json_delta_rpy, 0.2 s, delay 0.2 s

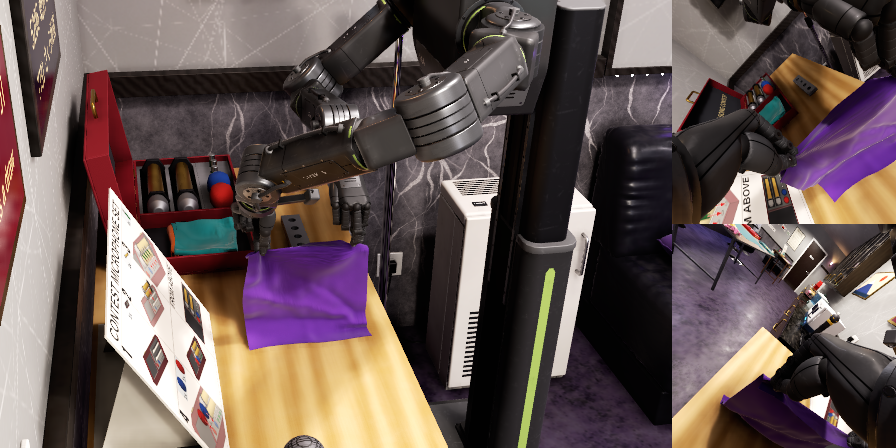R 299 208 181, 0 16 -99, -1 99 16, 0, tips 10 33 104, 18 33 102, 5 41 106, -9 36 47, -18 35 43. L 460 209 180, 0 0 -100, -2 100 0, 0, tips 13 -33 105, 21 -41 105, 5 -37 104, -9 -36 47, -18 -35 42. Base. Camera 612 1489 911, -18 -86 -47, -98 19 3

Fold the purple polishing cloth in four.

{"right": {"position": {"x": 0.2, "y": -14.5, "z": -14.5}, "rotation": {"roll": -0.8, "pitch": -0.3, "yaw": 0.0}}, "left": {"position": {"x": 0.6, "y": -14.7, "z": -14.0}}}
